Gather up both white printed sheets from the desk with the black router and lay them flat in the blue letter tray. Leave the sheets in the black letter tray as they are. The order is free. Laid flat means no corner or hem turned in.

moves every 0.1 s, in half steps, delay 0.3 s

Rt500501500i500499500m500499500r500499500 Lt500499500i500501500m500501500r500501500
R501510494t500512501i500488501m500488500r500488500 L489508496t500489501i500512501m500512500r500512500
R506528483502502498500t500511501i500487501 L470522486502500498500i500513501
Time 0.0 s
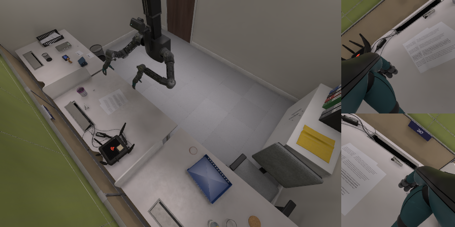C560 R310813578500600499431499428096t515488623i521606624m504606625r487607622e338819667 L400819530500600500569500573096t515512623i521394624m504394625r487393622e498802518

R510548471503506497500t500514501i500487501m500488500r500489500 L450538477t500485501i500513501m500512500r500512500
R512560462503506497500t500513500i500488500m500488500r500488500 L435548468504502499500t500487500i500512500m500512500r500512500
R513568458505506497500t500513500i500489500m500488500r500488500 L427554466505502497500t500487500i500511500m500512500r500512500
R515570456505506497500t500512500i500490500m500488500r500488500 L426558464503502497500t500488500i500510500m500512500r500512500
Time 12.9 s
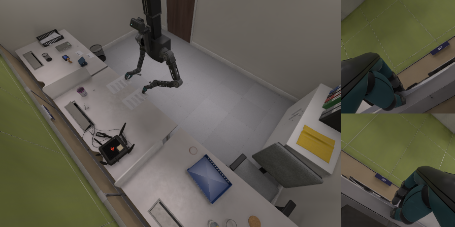C560 R342872604438550439464413465006t515536625i521557625m504557625r487551622e398838724 L406872542442550436534586537000t515464625i521452625m504450626r488447622e519833549

Rt500506500i500495500m500495500 Lt500491497i499505498m500503498
Rt500506499i500494499m500495500 Lt500491497
Rt500505499 Lt500491497i499506498
Rt501511497i499492497m500496498
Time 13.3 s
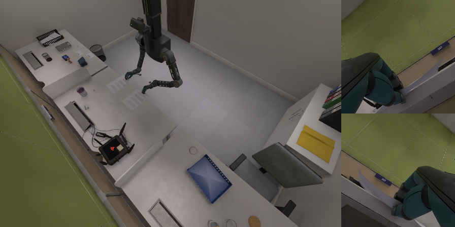C560 R342872604438550439464413465000t515541625i521554626m504553625r487547622e398838724 L406872542442550436534586537000t515462626i521449626m504452627r488453622e519833549

Rt501513496i499492497m500496498
hold
hold
hold
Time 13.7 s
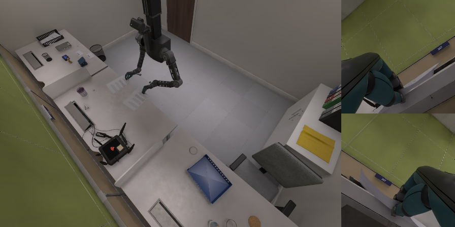C560 R342872604438550439464413465000t515540626i522552626m504550626r487547622e398838724 L406872542442550436534586537000t515461625i521449626m504453626r488453622e519833549

hold
R495474495502500498500e518500500 L497478495502500498500
R488448489505500497500 L492452490505500497500
R476422487506500493500 L485430483505500495500
R466412489508502491500 L480420479505502495500
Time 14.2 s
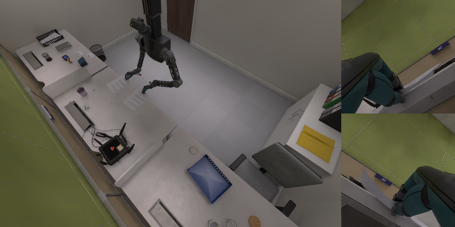C560 R342872604438550439464414465000t515541626i522552626m503550626r487547622e398838724 L406872542442550436534586537000t515461625i521450626m504453626r488453622e519833549

R456412497508502493500 L476420479505502495500e501474467
R454424505505502495500e513506488 L478426477508504493500
R447428511505504495500e437494515 L474428476508504493500
R435426517508504493500e384478535 L469424475508504493500
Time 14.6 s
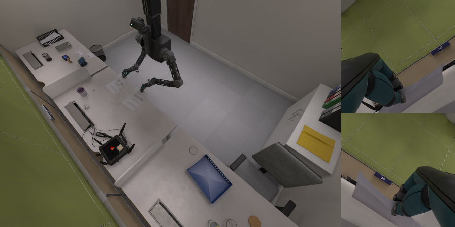C560 R337856602441556443459417461000t515541626i522552626m503550626r487547622e407839723 L403858539443555439537584540000t515461625i521450626m504453626r488453622e521829545

R428424522508504491500e368464535 L463420472508504493500
R428424522508506491500e371454530 L463416470508506493500
R430426520508506491500 L466416468506506493500
R428424520508506491500 L466416468506506493500
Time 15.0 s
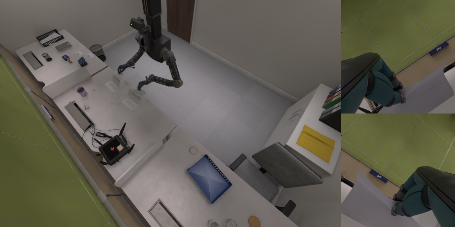C560 R325841604442561446455421459000t515541626i522552626m503550626r487547622e398838725 L397843534445561443543579544000t515461625i521450626m504453626r488453622e519824539

R426424521508506493500 L463418470508506493500
R426422521508506493500e409426514 L463416470508506493500
R428422522506506493500e418422509 L466418468506508493500
R429420518506508493500e425422505 L466418468503508495500
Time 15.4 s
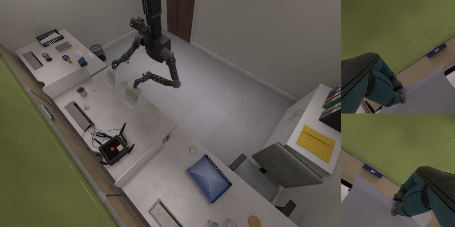C560 R311825609444567452449426456000t515541626i522552626m503551626r487547622e373827730 L390826528446566449549575545000t515461625i521450626m504453626r488453622e514819532

R436424515506508493500t501512497 L469422471503508497500
R444430513505508495500 L473430474502506498500
R455444511503506497500 L480444479502506498500e476472481
R468458507501504496500 L485460485e483476484
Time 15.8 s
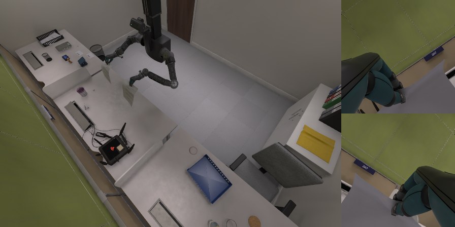C560 R297809613445572457444430456000t515541626i522552626m503551626r487547622e356811733 L382809522446571454554571546000t515461625i521450626m504453626r488453622e507813526

R479474504 L490474490500504500500
R489486502502502500500 L495488497
hold
hold
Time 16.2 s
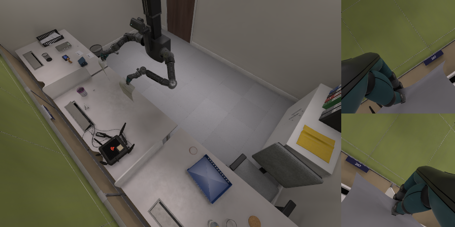C560 R288798615446574460440433456000t514542626i523552626m503551627r487547622e348801732 L378798518445572457556570545000t515461625i521450626m504453626r488453622e502807521

hold
hold
R500496500 L500494500
R500482500e500480502 L500480500e498482500
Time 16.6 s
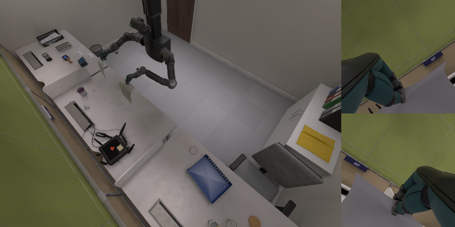C560 R287797615446574461440433456000t514542626i523552626m503551627r487547622e347799732 L378797518445572457557570544000t515461625i521450626m504453626r488453622e501807521

R500464500e500462502 L500464500e498464500
R500452500e500452500 L500452500e498454500
R500454500e500456500 L500456500e498456500
R500464500e502460500 L500464500e500460502
